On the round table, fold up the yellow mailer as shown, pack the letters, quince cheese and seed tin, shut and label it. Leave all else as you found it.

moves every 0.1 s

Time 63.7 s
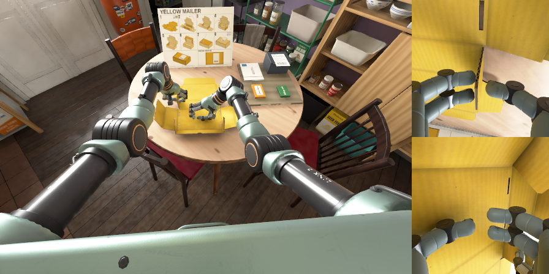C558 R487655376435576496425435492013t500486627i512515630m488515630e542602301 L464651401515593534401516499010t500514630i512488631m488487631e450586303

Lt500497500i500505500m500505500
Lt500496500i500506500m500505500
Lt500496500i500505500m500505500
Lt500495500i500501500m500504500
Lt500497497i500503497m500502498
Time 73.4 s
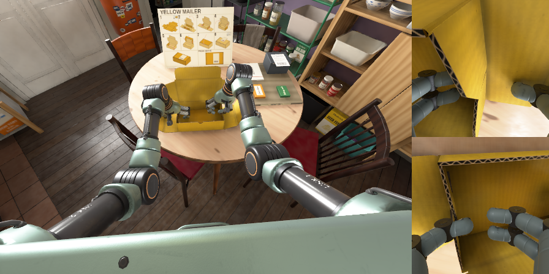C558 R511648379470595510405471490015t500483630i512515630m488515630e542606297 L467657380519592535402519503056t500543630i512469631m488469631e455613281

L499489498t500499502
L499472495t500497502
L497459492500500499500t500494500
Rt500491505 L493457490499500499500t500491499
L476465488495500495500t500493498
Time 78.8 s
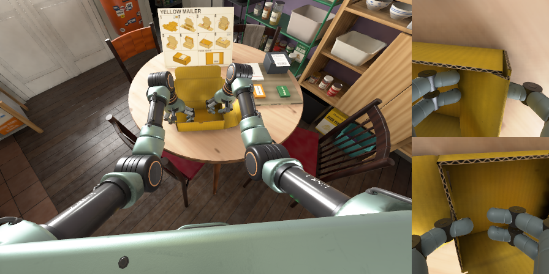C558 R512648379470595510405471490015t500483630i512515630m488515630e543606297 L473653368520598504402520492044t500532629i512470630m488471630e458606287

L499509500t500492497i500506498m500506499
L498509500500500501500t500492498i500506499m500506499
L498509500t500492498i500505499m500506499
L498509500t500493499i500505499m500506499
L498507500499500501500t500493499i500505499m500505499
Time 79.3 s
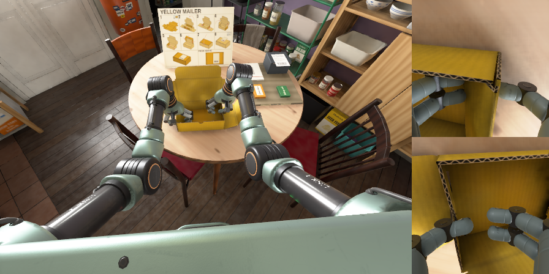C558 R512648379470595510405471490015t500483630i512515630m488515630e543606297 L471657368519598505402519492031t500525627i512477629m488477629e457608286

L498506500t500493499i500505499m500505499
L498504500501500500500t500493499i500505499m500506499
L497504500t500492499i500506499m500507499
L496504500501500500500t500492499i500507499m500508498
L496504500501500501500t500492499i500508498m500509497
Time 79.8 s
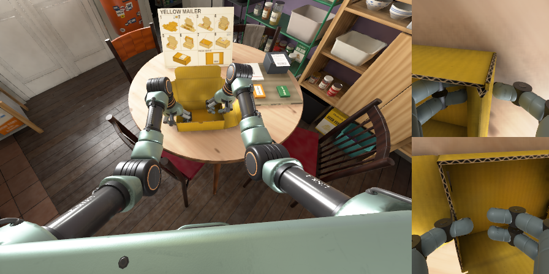C558 R512648380470595510405471490015t500483630i512515630m488515630e543606297 L470658368519598506402519493025t500521627i512479630m488479630e456609286

L498503500502500500500t500492498i500509497m500510496
L499503500502500500500t500492498i500510496m500511495
Lt500491497i500511495m500512494
hold
L499503500500500500500t500490497i500512495m500512494
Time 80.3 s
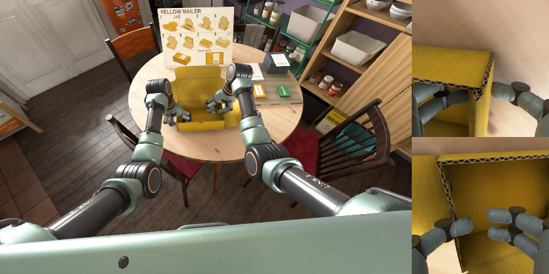C558 R512648379470595510405471490015t500483630i512515630m488515630e543606297 L470658368518598509402519493022t500519627i512480630m488481630e457610284

hold
hold
L500502500t500489497i500512494m500513494
hold
Lt500488496i500513493m500514493
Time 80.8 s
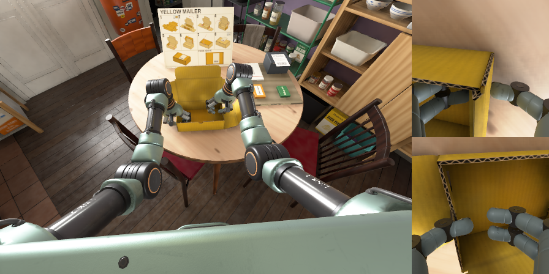C558 R512648379470595510405471490015t500483630i512515630m488515630e543606297 L470658368518598509402519493020t500519627i512482630m488482630e457610284

hold
Lt500487495i500514492m500515491
R499508498t500488504i500504500m500504500
R496496498t500483504i500508500m500508500 Lt500489496i500512493m500513492
R490482499498499504500t500482504m500507500 Lt500490497i500511494
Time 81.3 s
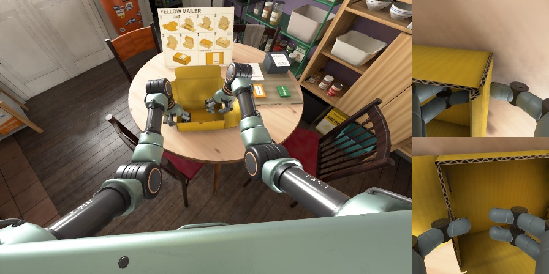C558 R511647379470595509405471490025t500477631i512519630m488519630e542606296 L470658367518598509402519493016t500517626i512483630m488484630e457610283

R478471502498502511500 Lt500492498i500510494m500511493
R467467504498505520500t500500498 Lt500493500i500509495
R456469507497507529500t500508496
R450472509496507534500t500509497 Lt500491498i500510495m500511494
R443475509496508536500t500507498 Lm500512494
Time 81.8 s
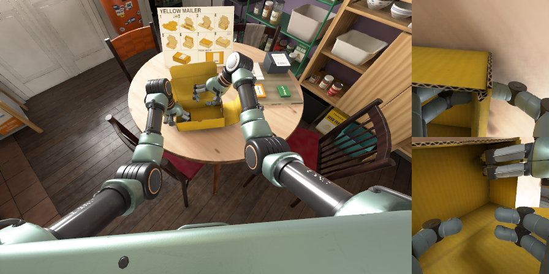C558 R492632381437578508422437500034t500472630i512523630m488523630e542602299 L470658367518598509402519493014t500516628i512485629m488485629e457610283

R441480507497507534500
R440488502499504528500
R441496498502502523500
R450505495503501518500
R463512495502500514500
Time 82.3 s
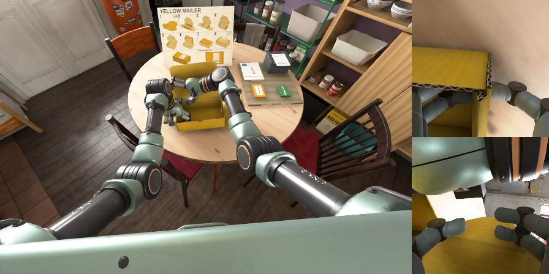C558 R462627382410541512459409505030t500476629i512523630m488523630e536601298 L470658367518598509402519493014t500516628i512485629m488485630e457610282

R483513497501500508500
R496511497501500504500
R503509497
R504508497
R505510497t500498501 L499503498
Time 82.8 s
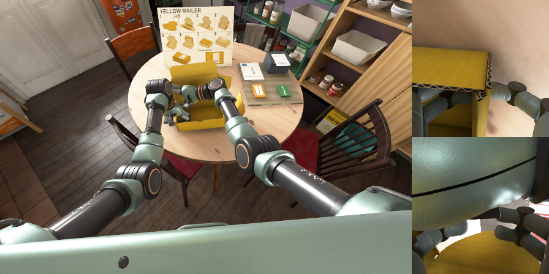C558 R458631382407534512467406504027t500479628i512523630m488523630e535600299 L470658367518598509402519493013t500516628i512486629m488486630e457610283

R505513497 L498504498
R505515496t500494502 L498505498
R505517496t500491503 L498505499t500492498i500509495m500511493
R506519496t500488504 L498506499
R506521495t500485505 L499505499t500493499i500507497m500509495
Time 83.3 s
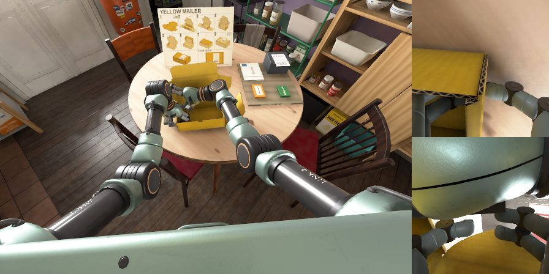C558 R459633382407534512466406503020t500486626i512523630m488523630e536600300 L469659368518598509402519493006t500513627i512490627m488490628e456610283

Rt500482506 L499504499t500493499
Rt500479506 Lm500509495
Rt500477507 Lt500492498i500507497m500510495
Rt500475507 Li500508497
Rt500473507
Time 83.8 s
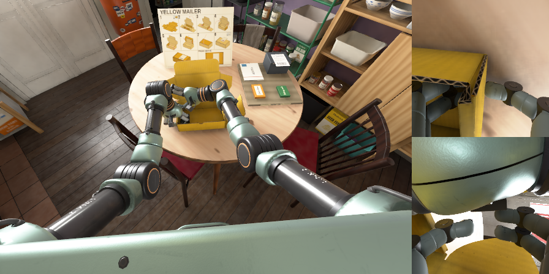C558 R460634383407535513465406502022t500485626i512523630m488523630e536600301 L469659368518598509402519493005t500512628i512490629m488490629e456610284

Rt500472506
Rt500471506
R502522495t500471506
R502524495t500471505 L499506499
R502526495t500471505 Li500508495m500511493
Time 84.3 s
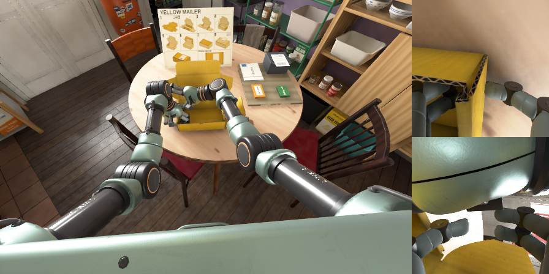C557 R459633383407535513465406503026t500480628i512523630m488523630e536600302 L469659369518598510402519493005t500512628i512490629m488490630e456610285

hold
Rt500471504
hold
hold
Rt500472503
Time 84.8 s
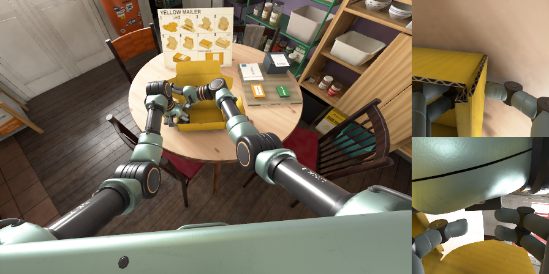C557 R459633384408536513464407503027t500479627i512523630m488523630e535599302 L469659369518598510402519493005t500512628i512490629m488490630e455610285

hold
hold
Rt500473504
Rt500473505 L498506500
Lt500495499i500506496m500509493
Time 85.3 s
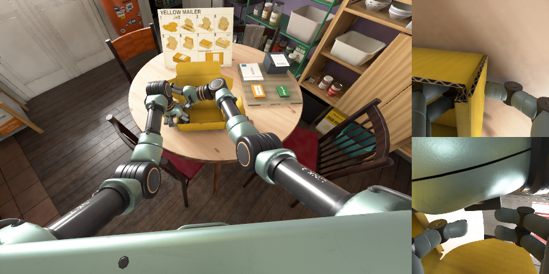C557 R459633384408536513464407503028t500479626i512523630m488523630e535599302 L469660369518598510402519493005t500512628i512490629m488490630e455610285

Lt500497501i500505497m500508495
Lt500498501i500504498m500507495
Rt500474504 Lt500498501i500503498m500506496
Li500502499m500505497
Lt500498499i500501499m500504497
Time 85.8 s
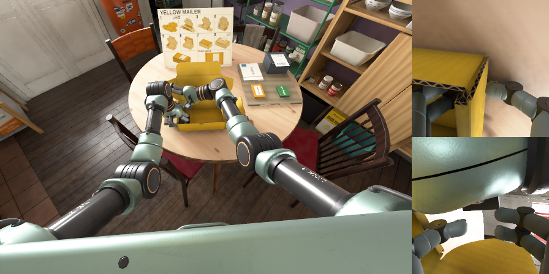C557 R459633384408536513464407503028t500478627i512523630m488523630e535599302 L469660369518598510402519493006t500513630i512490629m488490629e455610285

Lm500503498
R503522495t500468501i500506500m500506500 Lt500499499
R504513496t500466501i500508500m500508500 Lt500499500i500501500
R505505498t500466501 L498504500
R507500500499500502500t500471500
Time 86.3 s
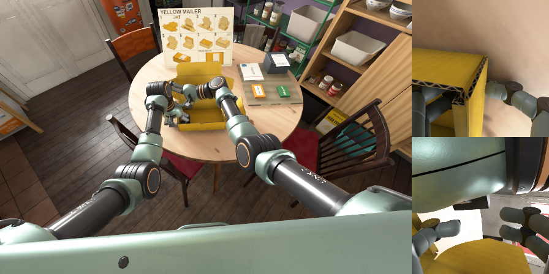C558 R459630383407535513465406503044t500468627i512530631m488530631e536600301 L470660368519598509402519493006t500513629i512489629m488489629e456610284

R515495501499500499500
R530490502498500491500t500481499 Lt500500501m500503499
R544490501498500485500t500488500
R553489501498499482500t500511502 Lm500504499
R561496499498498482500t500520502
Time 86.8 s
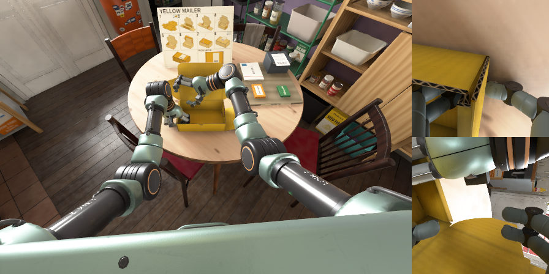C558 R475626383415552512449414506065t500449628i512531631m488531631e540603299 L469660367518598509402519493006t500513629i512489629m488489629e456610282

R565500496500497484500t500518501
R566503493501496486500
R565504491501496488500t500505500
R564504491501496488500t500502500
R565505490501495487500
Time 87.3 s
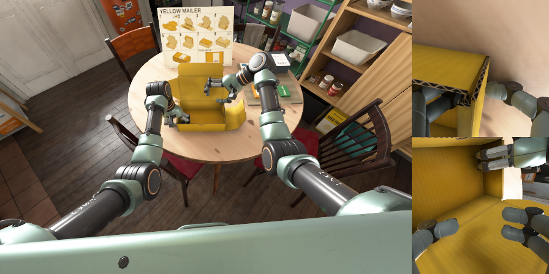C558 R509627381430571508429430502046t500468629i512531631m488531631e556606299 L469660367519598509402519493006t500513629i512489629m488489629e456610282

R564504490501495487500
R563505491500495488500
R562504491501495488500
R563504491501496488500
R558508491501496489500
